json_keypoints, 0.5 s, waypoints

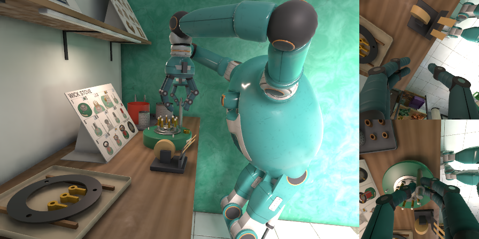R 359 -156 189, 0 0 -100, -97 23 0, 6, tips 0 -13 145, 12 10 146, -12 11 146. L 402 287 257, 1 0 -100, -96 -27 -1, 35, tips 0 27 145, 12 -25 146, -12 -25 147. Base. Camera 452 980 386, -8 -97 -24, -100 7 4
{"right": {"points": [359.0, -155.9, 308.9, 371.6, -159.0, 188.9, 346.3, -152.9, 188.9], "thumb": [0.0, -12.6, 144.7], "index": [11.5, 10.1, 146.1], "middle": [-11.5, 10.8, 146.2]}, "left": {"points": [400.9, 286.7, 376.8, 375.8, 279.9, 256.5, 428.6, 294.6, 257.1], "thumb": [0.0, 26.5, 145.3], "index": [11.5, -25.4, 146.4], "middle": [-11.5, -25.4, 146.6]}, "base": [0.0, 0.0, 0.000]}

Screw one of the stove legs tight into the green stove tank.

{"right": {"points": [357.7, -155.8, 309.7, 360.2, -165.3, 189.7, 354.6, -146.2, 189.7], "thumb": [0.0, 9.3, 132.8], "index": [11.5, -6.5, 138.2], "middle": [-11.5, -8.0, 137.3]}, "left": {"points": [400.8, 286.9, 377.4, 375.7, 280.0, 257.0, 428.8, 294.7, 257.7], "thumb": [0.0, 26.3, 145.1], "index": [11.5, -24.9, 146.3], "middle": [-11.5, -25.5, 146.6]}}
